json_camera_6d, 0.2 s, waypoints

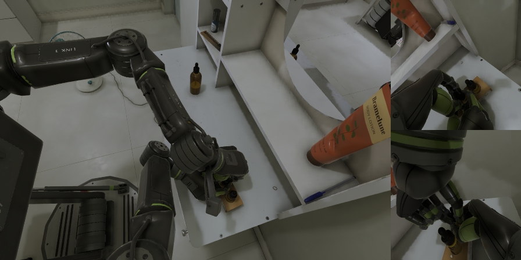R 92 148 566, 80 1 59, 34 81 -48, 0, tips 19 43 121, 17 56 123, 7 45 63, -10 43 55, -22 42 51. L 89 135 539, -5 51 86, -97 17 -16, 8, tips 15 -27 124, 23 -56 124, 6 -45 119, -10 -43 56, -22 -42 51. Base. Camera 594, 4 -51 -86
{"right": {"position": [0.092, 0.148, 0.566], "rotation": [0.490, -0.583, -0.649, 0.337, 0.813, -0.476], "gripper": 0.000, "thumb": [0.019, 0.043, 0.121], "index": [0.017, 0.056, 0.123], "middle": [0.007, 0.045, 0.063], "ring": [-0.010, 0.043, 0.055], "little": [-0.022, 0.042, 0.051]}, "left": {"position": [0.089, 0.135, 0.539], "rotation": [0.224, 0.846, -0.484, -0.973, 0.168, -0.157], "gripper": 0.008, "thumb": [0.015, -0.027, 0.124], "index": [0.023, -0.056, 0.124], "middle": [0.006, -0.045, 0.119], "ring": [-0.010, -0.043, 0.056], "little": [-0.022, -0.042, 0.051]}, "base": [0.000, 0.000, 0.000]}

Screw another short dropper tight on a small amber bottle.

{"right": {"position": [0.087, 0.148, 0.567], "rotation": [0.486, -0.582, -0.652, 0.337, 0.813, -0.475], "gripper": 0.000, "thumb": [0.021, 0.074, 0.102], "index": [0.024, 0.021, 0.099], "middle": [0.007, 0.044, 0.063], "ring": [-0.010, 0.044, 0.055], "little": [-0.021, 0.041, 0.052]}, "left": {"position": [0.093, 0.134, 0.540], "rotation": [0.233, 0.843, -0.484, -0.971, 0.180, -0.154], "gripper": 0.000, "thumb": [0.028, -0.060, 0.110], "index": [0.021, -0.043, 0.119], "middle": [0.006, -0.046, 0.119], "ring": [-0.010, -0.043, 0.056], "little": [-0.021, -0.042, 0.051]}, "base": [0.000, 0.000, 0.000]}
